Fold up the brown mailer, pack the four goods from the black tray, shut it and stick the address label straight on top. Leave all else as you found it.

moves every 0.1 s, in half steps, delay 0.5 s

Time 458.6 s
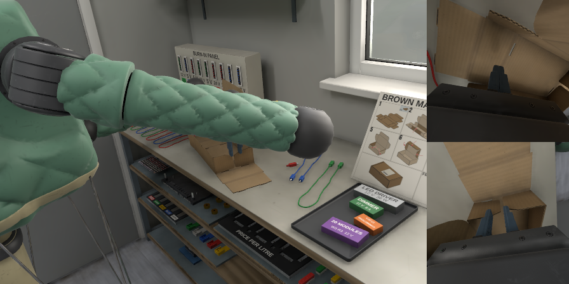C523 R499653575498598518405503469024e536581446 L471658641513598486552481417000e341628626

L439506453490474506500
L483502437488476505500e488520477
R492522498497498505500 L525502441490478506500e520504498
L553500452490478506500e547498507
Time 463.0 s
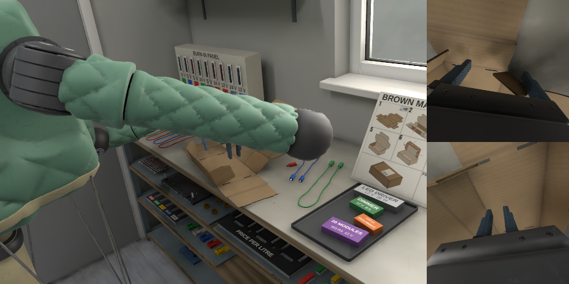C523 R497656575495598517405501468023e535582446 L483663617511594468595500532110e355637613

L468490599513500505460
L465492600519500507460
L464492602522500506460
L465494600520500505477e491460543
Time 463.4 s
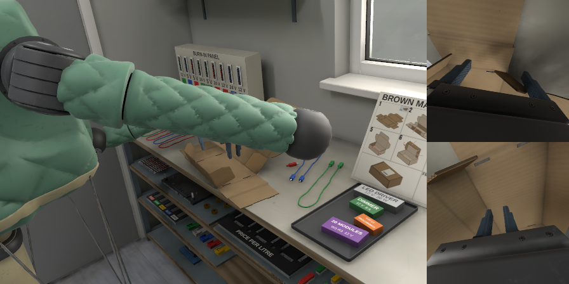C523 R497656575495598517405501468023e535582447 L481662622510595470595500532109e353636615

L464502597519496507500
L464506597520492505500
L466508594519492504500
L466508589517492503500
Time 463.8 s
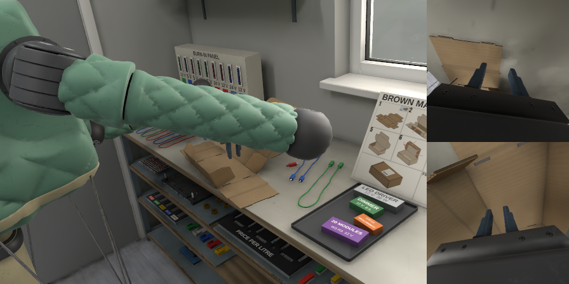C523 R497656576495598517405501468023e535582446 L474661644506598482595500532029e349629624

L480504553511494502500
L492498518
hold
hold
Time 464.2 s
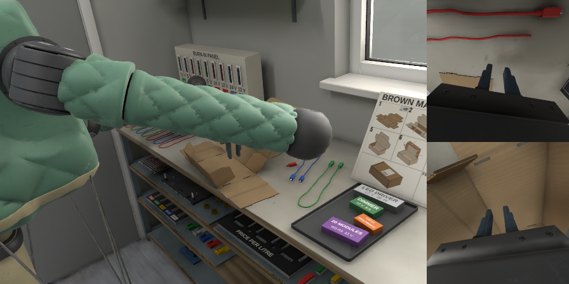C523 R497656576495598517405501468023e535582446 L466663665503600496593499536025e344622631

hold
hold
R497500494499474495526
R496500491496450486500
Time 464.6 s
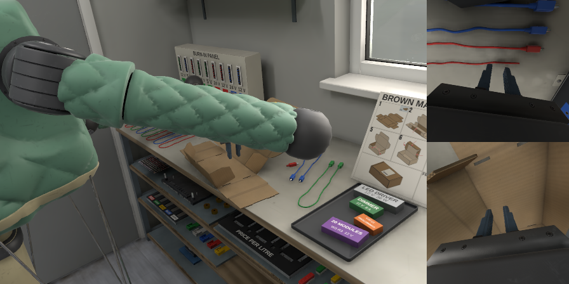C523 R497656576495598517405501468023e535582446 L464664673502600501592498539025e343621632

R494498490496440484500e507472527
R492500491495440485500e507472527
R494500490496440486500
R494500490496440486500
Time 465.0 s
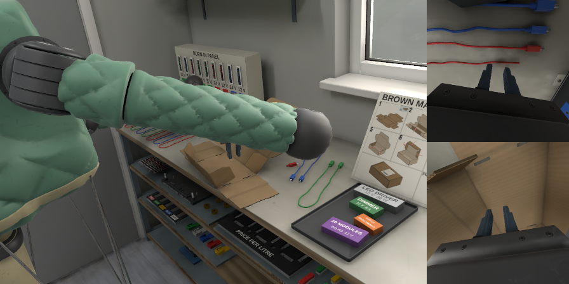C523 R497656575495599516408502462023e536582447 L464664673502600501592498539025e343621632

R497500489496440484500
R496500491496440484500
R495500493495440485500
R493500492495440485500 L503496490499500497475
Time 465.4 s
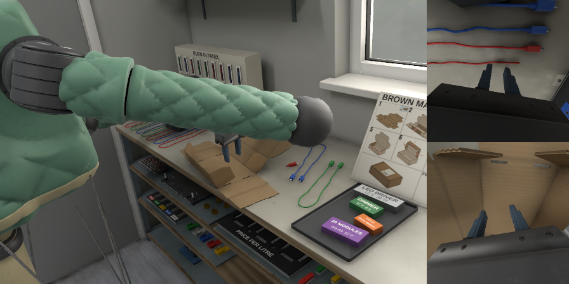C523 R496657574500599512434509425049e537576451 L464664673502600501592498539025e343621632

R495500493496440486500 L524494451489496487500
R496502491496442484540e504474521 L545490406477494475500e514538464
R495510488495444476500e502476529 L557488383471494469500
R491524483494448471500 L560484382471494467500
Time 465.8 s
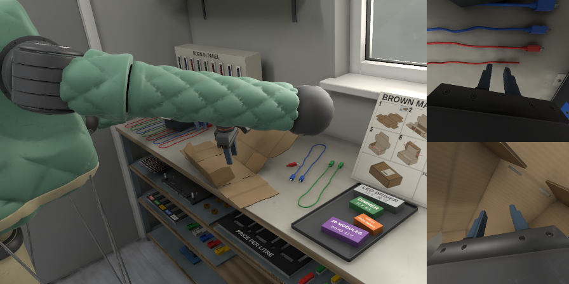C523 R495657572507599510475512404049e539570454 L464664672502600501592498539025e343621632

R493544484495460469500 L556488384471492469500
R495556488497472473500 L550488395476494474500
R498546492497484485500 L542490411486496485500
R499526495 L532488426
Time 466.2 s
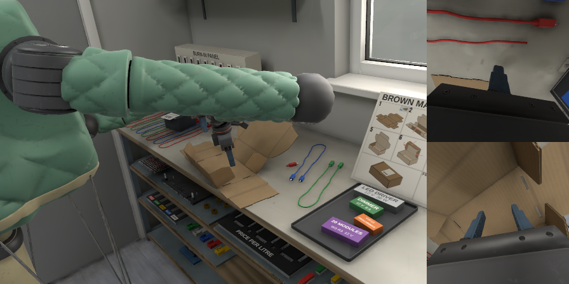C523 R494659571516598512519509402079e540564458 L472662657517598488590490542000e343628626

R500524496500500500500 L519482432
L507472437
L501468438
L502472437
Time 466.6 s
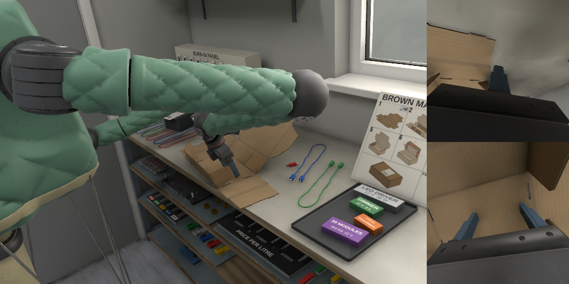C523 R493667569531594514542500409089e538566463 L483660635535590473585481549000e345638614

L512480433
L522490434
L533506443e533508482
L544520452
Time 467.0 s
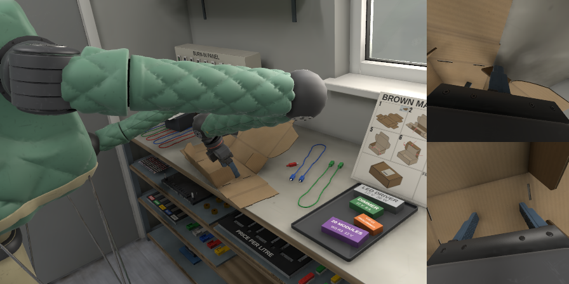C523 R493667569532594515542500409089e538566464 L485655621536590473585481549000e347641610

L549532468
L539534481
L487516479
L429494475
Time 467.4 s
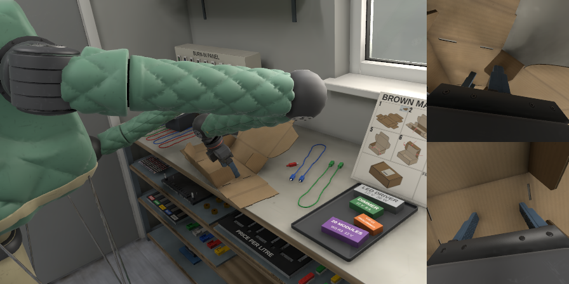C523 R493667569532594515542500409089e538566464 L490654607535590473585481549000e351643606

L398488489496506507500
L396492511491510516500
L410500547493508517500
L432502576499504513500
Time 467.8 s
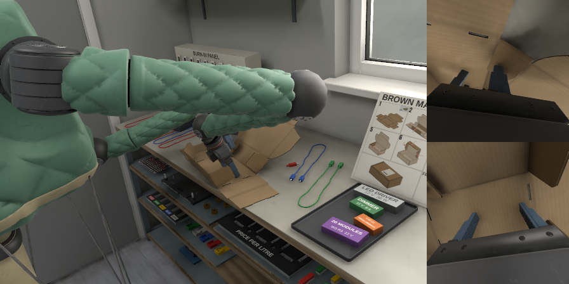C523 R493667569532594515542500409089e538566464 L495660601535590473585481549000e355645602

L441502586500504512500
L438502579501504510500e465468544
L418502554503504511500
L406500515502504513500
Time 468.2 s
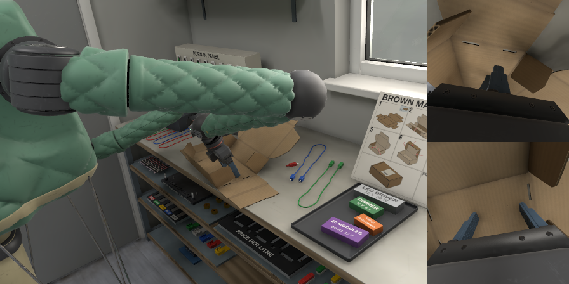C523 R493667569532594515542500409089e538566464 L475659604527591468588490546000e340644606

L417496472501502510500
L449492445
L500490444
L544488456
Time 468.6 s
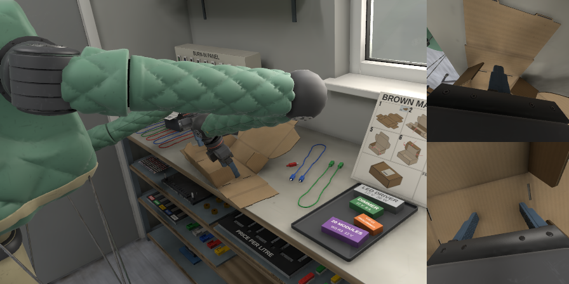C523 R493667569532594515542500409089e538566463 L460660620519593469590496543000e329638614

L567484465497500498500
L566484462495502497500
L553486452495500497500
L540492440493500496500
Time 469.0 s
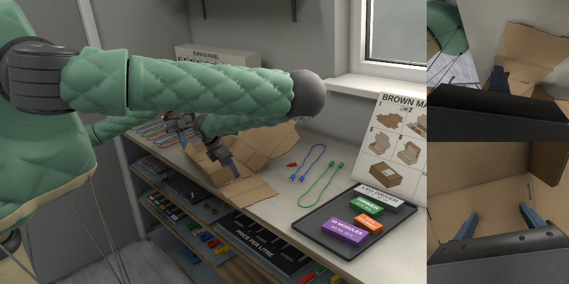C523 R493667569532594515542500409089e538566463 L449659612515594469591500542000e320639612

L521500431491500495500
L503506428489500496500
L482512432
L474516445
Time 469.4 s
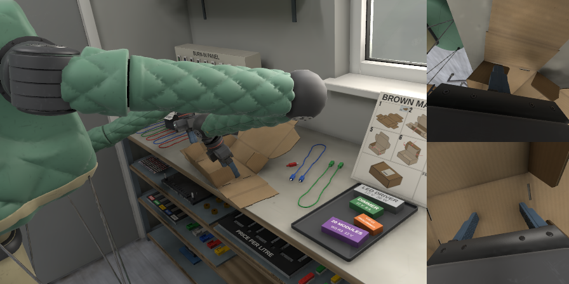C523 R493667569532594515542500409089e538566464 L462657604516593466591500542000e334642609

L509500489
L554480534503500502500
L574468559508502507500
R501524494 L570464566509502512540e596450561
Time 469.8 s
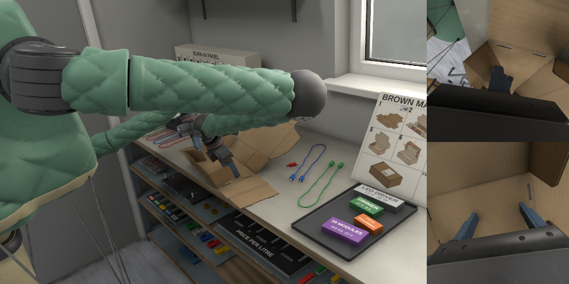C523 R493667569532594515542500409089e538566464 L464658589518590460591500542000e334647602

L557454565512504516540e592438568
L548440569514504520540e596436561
L543436565515504522540
L539440560515504522540
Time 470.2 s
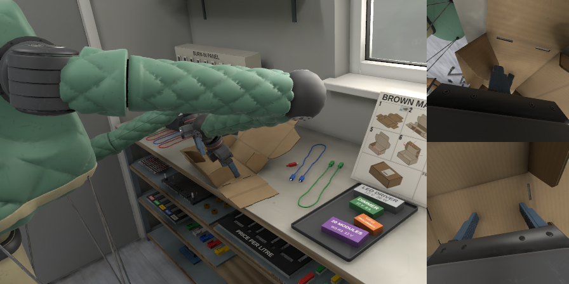C523 R493667569532594515542500409089e538566464 L472656593516591463591501541000e344645605

L526460538510504515540e560450533
L509484512504502505531e521470524
Le505488512
hold
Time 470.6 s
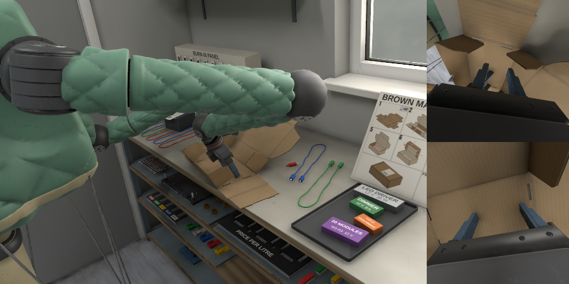C523 R493667569532594515542500409089e538566463 L483645608501596471591511539060e363632617

hold
hold
hold
L494526499503500502500e493482519
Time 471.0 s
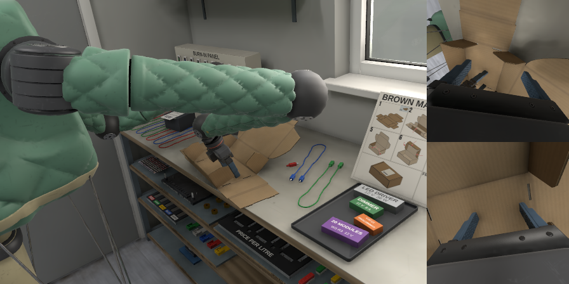C523 R493667569532594515542500409089e538566464 L486640613495597475591515538110e369625623

L488550497505498503500e481468537
L480542495503498502500e476466541
L472518488502500501500e474470536
L462502482e468468535
L455496478e464468534
